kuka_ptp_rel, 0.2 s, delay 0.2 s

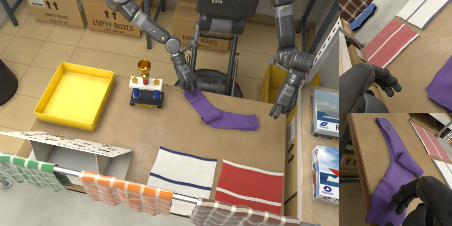R joints 99 51 -126 122 36 -32 60, 408 -131 30, 4 3 -100, 73 68 5, 19, tips 15 31 123, 23 65 125, 6 66 124, -10 40 65, -21 39 59. L joints 40 17 -5 100 27 -99 -4, 547 241 127, 0 0 -100, -96 28 0, 44, tips 15 -17 125, 24 -76 125, 6 -76 125, -10 -40 66, -21 -39 59. Torso joints 296. Base. Camera 1293 -112 1173, -53 -7 -84, -14 99 1

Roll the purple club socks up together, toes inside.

R: PTP_REL {A1 -0.71, A2 -0.21, A3 0.09, A4 -0.54, A5 -0.40, A6 0.20, A7 0.08}
R: GRIP(25.2)
R: SET_thumb({thumb_x -0.8, thumb_y -7.6, thumb_z 1.9})
R: SET_index({index_x 0.7, index_y 2.9, index_z 0.8})
R: SET_middle({middle_x 0.0, middle_y 3.2, middle_z 0.9})
R: SET_ring({ring_x 0.3, ring_y -1.0, ring_z 0.9})
R: SET_little({little_x -1.1, little_y 0.2, little_z 0.8})
L: GRIP(44.6)
